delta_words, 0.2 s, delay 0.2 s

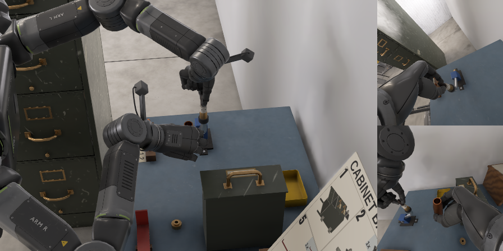R -31 955 1126, 12 70 71, 98 0 -17, 20, tips 15 30 124, 20 65 126, 5 64 125, -12 59 122, -28 61 110. L 8 973 1302, 0 100 0, 29 0 -96, 1, tips 14 -35 124, 16 -58 126, 6 -45 62, -10 -43 56, -22 -42 51. Base. Camera 1185, -2 63 77, 100 3 0

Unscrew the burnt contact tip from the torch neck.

R right 0 tipaway 0 close 15t502516496i500489497m500495498r500500500 L right 0 ccw 15 close 1t503488496i502512495m500500500r500500500l500500500 B500500500
